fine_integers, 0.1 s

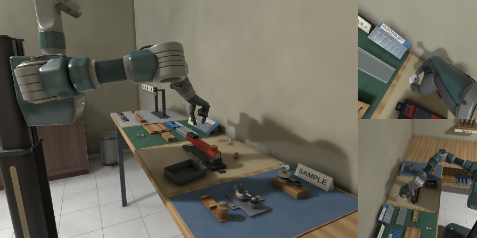R 589 137 101, 1 0 -100, 97 22 1, 14, tips 15 26 124, 15 65 125, 7 45 63, -10 42 56, -22 42 51. Camera 310 -812 358, 18 95 -24, 98 -19 -1
58872,13684,10091,19514,24470,116,1428,1457,2553,12437,1498,6497,12510,685,4464,6318,-1036,4164,5628,-2185,4151,5090

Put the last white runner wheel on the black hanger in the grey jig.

58819,9819,12107,19518,24481,68,0,1583,3974,12116,1698,5191,12143,685,4475,6311,-1048,4273,5574,-2144,4157,5067
